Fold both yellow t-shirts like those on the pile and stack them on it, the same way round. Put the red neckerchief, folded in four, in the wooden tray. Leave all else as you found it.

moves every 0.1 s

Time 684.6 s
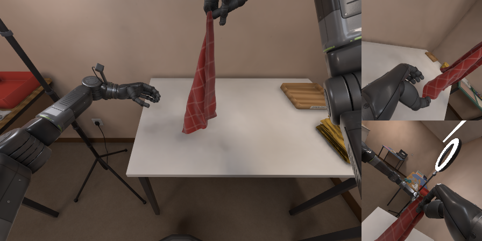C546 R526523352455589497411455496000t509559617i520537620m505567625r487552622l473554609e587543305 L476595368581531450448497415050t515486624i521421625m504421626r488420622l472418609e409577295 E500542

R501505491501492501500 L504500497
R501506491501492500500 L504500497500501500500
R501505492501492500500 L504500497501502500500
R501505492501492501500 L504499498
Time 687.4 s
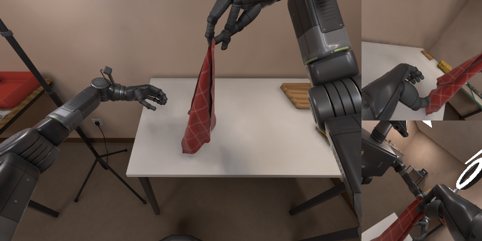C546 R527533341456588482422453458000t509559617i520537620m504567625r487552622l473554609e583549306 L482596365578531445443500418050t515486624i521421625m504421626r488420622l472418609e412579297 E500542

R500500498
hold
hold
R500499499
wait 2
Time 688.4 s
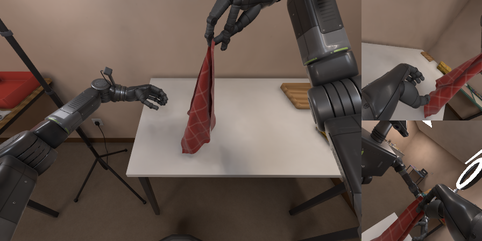C547 R527533341456588482422453458000t509559617i520537620m504567625r487552622l473554609e583549306 L484595365580530448445502417040t515481625i521426625m504426626r488428622l472426609e410580295 E500542

L512494492503494496500t500495500i500505500l500502500
L514494491503494495500
L515495491504493495500t500492498i500505499m500503499
L516496491504493496500t499499500i500501500m500501500
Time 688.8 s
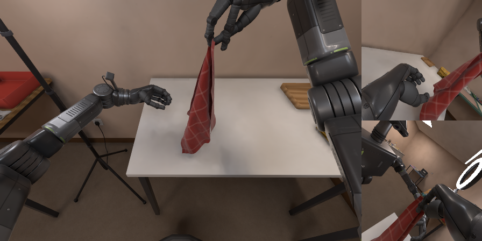C546 R527533341456588482422453458000t509559617i520537620m504567625r487552622l473554609e583549306 L490594362586528457453509412029t516475624i521431625m504431625r488430622l472428610e406585291 E500542

L515497491504493496500
L515497492504493495500m500499500
L515499492503494496500t500501500
L516500492502496497500
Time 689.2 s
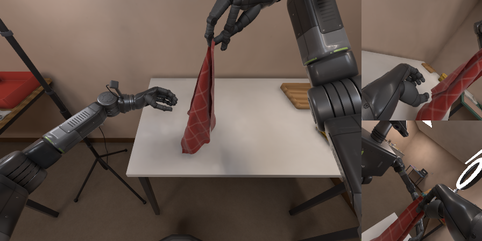C546 R527533342456588482422453458000t509559617i520537620m504567625r487552622l473554609e583549306 L495593360590525465461516409030t515476625i521431625m504431625r488430622l472428610e404589287 E500542

L517501492
L517503492e504502502
L517503493
L516503493
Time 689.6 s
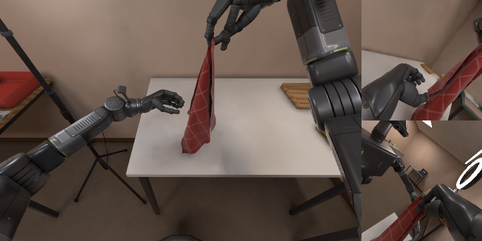C546 R527533342456588482422453458000t509559617i520537620m504567625r487552622l473554609e583549306 L502594357592524468463518409030t515476624i521431625m504431625r488430622l472428610e405591287 E500542

L516504493
L516504492
L516503492
L516502492
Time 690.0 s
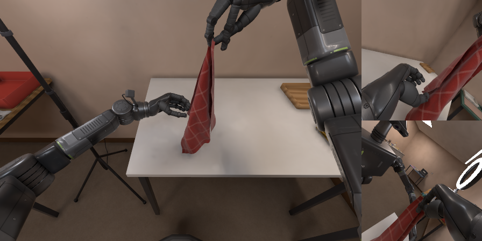C546 R527533342456588482422453458000t509559617i520537620m504567625r487552622l473554609e583549306 L509596354592524468463518409030t515476624i521431625m504431625r488430622l472428610e407592287 E500542

L514503494
L512502494
L509501495
L507501496
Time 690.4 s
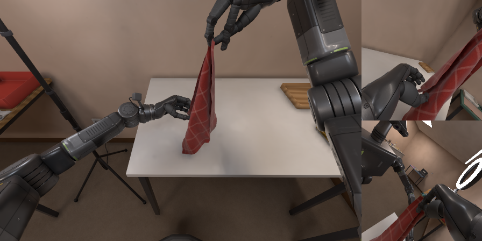C546 R527533342456588482422453458000t509559617i520537620m504567625r487552622l473554609e583549306 L514597352592524468463518409030t515476624i521431625m504431625r488430622l472428610e409593288 E500542

hold
hold
hold
hold
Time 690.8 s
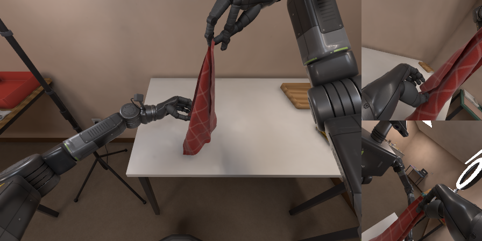C546 R527533342456588482422453458000t509559617i520537620m504567625r487552622l473554609e583549306 L515598352592524468463518409030t515476624i521431625m504431625r488430622l472428610e410594288 E500542

hold
hold
L499499499
hold
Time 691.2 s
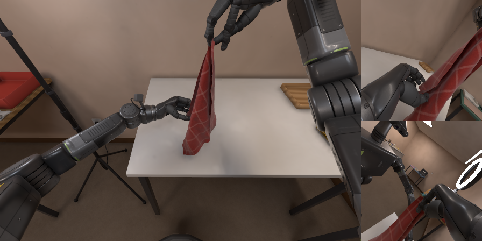C546 R527533342456588482422453458000t509559617i520537620m504567625r487552622l473554609e583549306 L515598352592524468463518409030t515476624i521431625m504431625r488430622l472428610e410594288 E500542

hold
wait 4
Lt500499500i500501500m500501500r500501500l500501500
Lt500495500i500505500m500505500r500505500l500505500
L501499498
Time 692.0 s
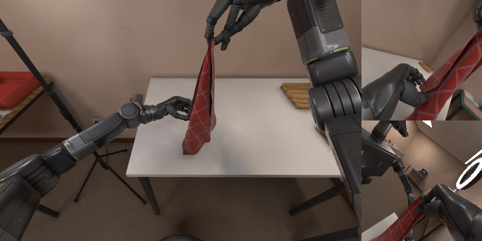C546 R527533342456588482422453458000t509559617i520537620m504567625r487552622l473554609e583549306 L515598352592524468463518409029t515475624i521432625m504431625r488430622l472429610e409594288 E500542

Lt500495500i500505500m500505500r500505500l500505500
Lt500496500i500505500m500505500r500505500l500506500
Lt500496500i500505500m500505500r500505500l500506500
Lt500496500i500505500m500505500r500505500l500506500
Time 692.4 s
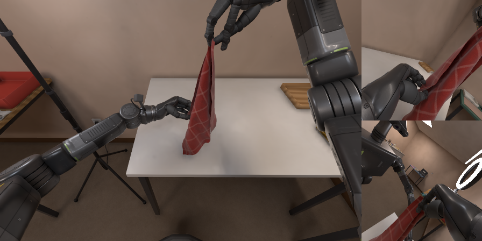C546 R527533342456588482422453458000t509559617i520537620m504567625r487552622l473554609e583549306 L515598352592524468463518409015t515469624i521439626m504439625r488438622l472437610e409594288 E500542

Lt500496500i500505500m500505500r500505500l500506500
Lt500496500i500505500m500505500r500505500l500506500
Lt500495500i500506500m500505500r500505500l500506500
Lt500495500i500506500m500505500r500505500l501506500
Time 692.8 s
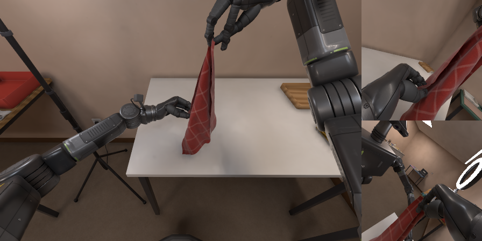C546 R527533342456588482422453458000t509559617i520537620m504567625r487552622l473554609e583549306 L515598352592524468463518409004t515464624i521445626m504445625r488444622l472444610e409594288 E500542

Lt500495500i500506499m500505500r500505500l501506500
Lt500495500i500506499m500505500r500505500l501505499
Lt500493500m500506500r500505500
Lt500492500i500505499r500505500
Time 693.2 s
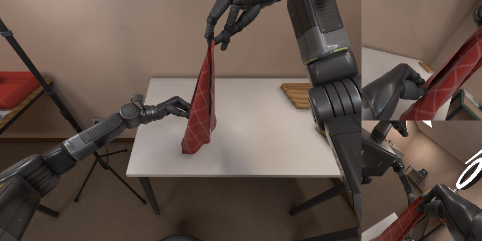C546 R527533342456588482422453458000t509559617i520537620m504567625r487552622l473554609e583549306 L515598352592524468463518409000t515461626i521448626m504450626r488450622l473451609e409594288 E500542

hold
Lt500489496i499508497m501504498
Lt501480493i498511496m501506497
Lt502474490i498514494m501507496
